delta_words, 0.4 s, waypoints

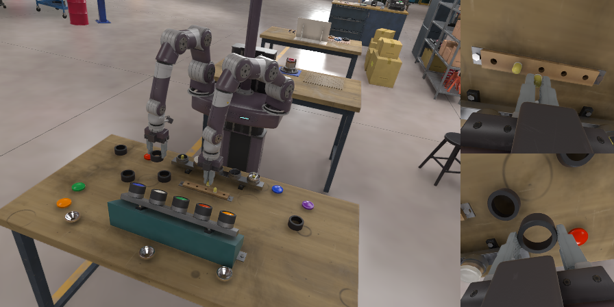R -251 803 1241, 0 100 0, -94 0 34, 59. L -9 844 1121, -1 100 -1, -94 -1 33, 12. Base. Camera 1752, 5 53 85, 100 -10 0

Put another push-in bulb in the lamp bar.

R right 101 up 16 near 9 tipright 1 close 10 L right 77 up 32 away 41 tipaway 0 close 12 B500500500
